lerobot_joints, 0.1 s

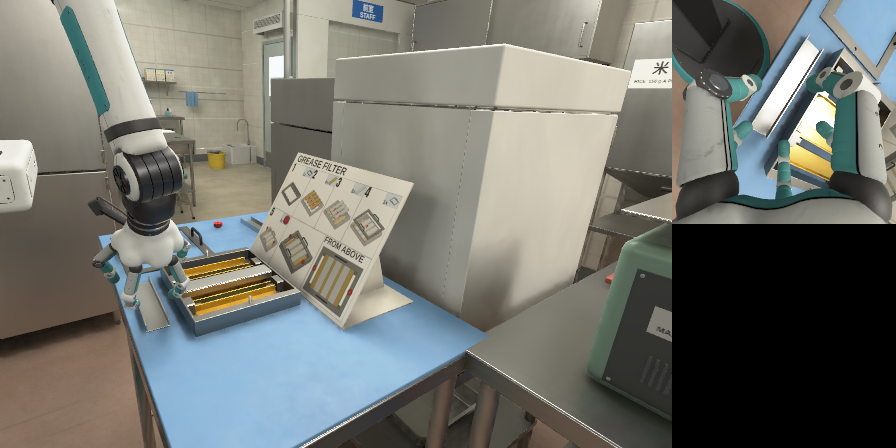R joints 50 33 129 27 46 -57, 310 -165 84, -1 52 -86, 96 -24 -15, 90, tips 0 -53 147, 50 -16 146, 31 43 147, -31 43 147, -50 -16 147. Torso joints 782. Base. Camera 220 -859 408, 56 77 -32, 82 -58 4
{"j1.pos": 49.5, "j2.pos": 33.2, "j3.pos": 129.0, "j4.pos": 27.4, "j5.pos": 46.1, "j6.pos": -57.3, "grip.pos": 57, "thumb_x.pos": 0.0, "thumb_y.pos": -52.8, "thumb_z.pos": 146.5, "index_x.pos": 50.0, "index_y.pos": -16.1, "index_z.pos": 146.4, "middle_x.pos": 31.0, "middle_y.pos": 43.2, "middle_z.pos": 146.5, "ring_x.pos": -31.2, "ring_y.pos": 43.0, "ring_z.pos": 146.6, "little_x.pos": -50.1, "little_y.pos": -16.0, "little_z.pos": 146.5, "t1.pos": 781.8, "forward.pos": 0.0, "left.pos": 0.0, "turn_left.pos": 0.0}

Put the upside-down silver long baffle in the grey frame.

{"j1.pos": 50.3, "j2.pos": 35.9, "j3.pos": 128.2, "j4.pos": 28.6, "j5.pos": 45.4, "j6.pos": -57.3, "grip.pos": 57, "thumb_x.pos": 0.0, "thumb_y.pos": -52.9, "thumb_z.pos": 146.5, "index_x.pos": 50.3, "index_y.pos": -16.2, "index_z.pos": 146.4, "middle_x.pos": 30.5, "middle_y.pos": 43.8, "middle_z.pos": 146.3, "ring_x.pos": -31.1, "ring_y.pos": 43.4, "ring_z.pos": 146.8, "little_x.pos": -50.4, "little_y.pos": -16.0, "little_z.pos": 146.6, "t1.pos": 781.9, "forward.pos": -0.2, "left.pos": -0.2, "turn_left.pos": 0.0}
